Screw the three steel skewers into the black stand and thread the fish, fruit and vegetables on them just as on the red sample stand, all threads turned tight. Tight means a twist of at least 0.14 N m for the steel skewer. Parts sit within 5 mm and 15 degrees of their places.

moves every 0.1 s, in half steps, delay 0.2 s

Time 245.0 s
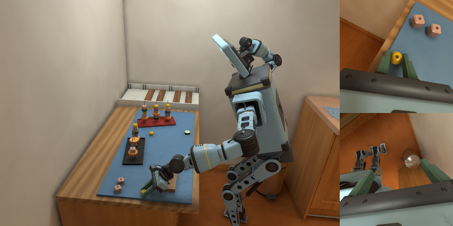C527 R638648719500600501535499594110e702632737 L472719468430571488483500598027e583652478

L491440555500496500500
L488440574500496500500
L487444586500496500500
L486448590500496500500
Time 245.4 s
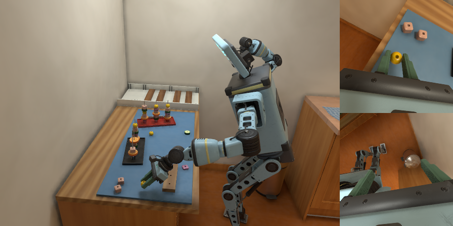C527 R638648719500600501535499594110e702632737 L471709474430570487481500598027e585651478

L484448589500496500500
L484448589500496500500
L486448590500496500500
L486450590498496499500
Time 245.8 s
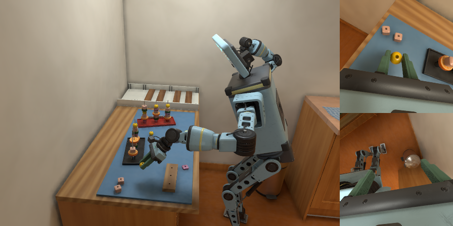C527 R638648719500600501535499594110e702632737 L468697494431570485478500598027e580652479

L486450590498496499500
L484448589500496500500
L484448589500496500500
L485452585500494500500e434502539
